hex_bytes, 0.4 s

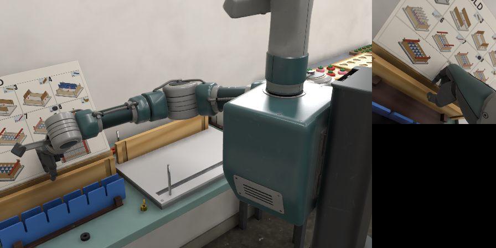R -395 564 891, -10 99 14, -62 -17 76, 13, tips 15 27 124, 15 67 125, 7 43 74, -10 40 66, -22 39 60. Base. Camera 660, -1 43 90, 100 3 0

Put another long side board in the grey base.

8127F6821800800800DD0800800800800800800800800800800800800800800800800800800
